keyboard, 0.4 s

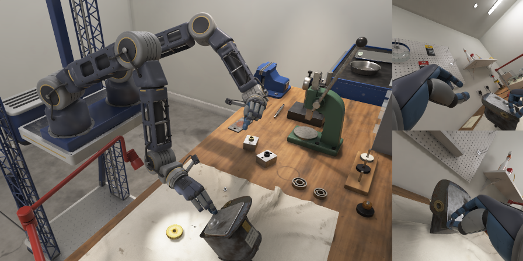R 37 620 580, 62 68 -39, 23 -63 -74, 1, tips 13 30 105, 14 50 105, 5 38 58, -8 35 52. L 143 471 774, -34 41 -84, -15 86 48, 6, tips 13 -26 104, 13 -53 105, 5 -36 62, -8 -34 55. Camera 704, -1 54 84, 100 1 0

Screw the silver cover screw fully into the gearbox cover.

R> z4 thumb -9 -1 0 index 7 2 0
